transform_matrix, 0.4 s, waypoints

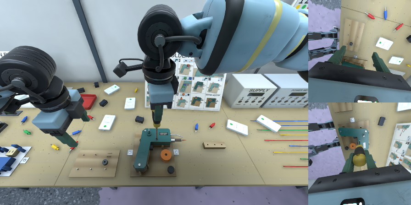R 425 -9 235, 1 1 -100, 99 11 1, 31. L 397 235 178, 0 0 -100, 100 0 0, 80. Base. Head 0 45. Camera 201 0 497, 71 0 -71, 0 -100 0
right matrix: -0.114 0.993 0.008 0.425 0.993 0.114 0.007 -0.009 0.006 0.008 -1.000 0.235; gripper: 0.031
left matrix: -0.004 1.000 -0.003 0.397 1.000 0.004 0.004 0.235 0.004 -0.003 -1.000 0.178; gripper: 0.080
base: 0.000 0.000 0.000
head: -0.002 0.786

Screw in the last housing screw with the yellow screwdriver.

right matrix: 0.102 0.995 0.009 0.425 0.995 -0.102 -0.003 -0.010 -0.002 0.009 -1.000 0.233; gripper: 0.000
left matrix: -0.004 1.000 -0.003 0.398 1.000 0.004 0.004 0.235 0.004 -0.003 -1.000 0.178
head: -0.001 0.784
